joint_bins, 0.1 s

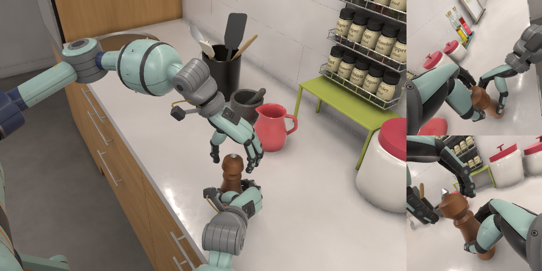R joints 34 28 -33 114 -142 55 -101, 583 -29 997, 14 85 -50, 99 -16 1, 47, tips 15 14 124, 21 74 125, 4 78 125, -13 74 121. L joints 100 23 -86 90 86 -63 20, 581 -28 1085, 0 1 -100, -65 76 1, 63, tips 15 -8 124, 21 -86 126, 4 -86 126, -12 -80 122. Torso joints 392. Camera 226 -494 1636, 40 67 -63, 86 -51 0

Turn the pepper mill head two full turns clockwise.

128 128 128 128 128 128 128 84 128 130 127 128 128 128 128 127 128 128 127 128 132 124 124 131 115 116 165 167 128 128 128 128 128 128 128 128 128 128 128 128 128
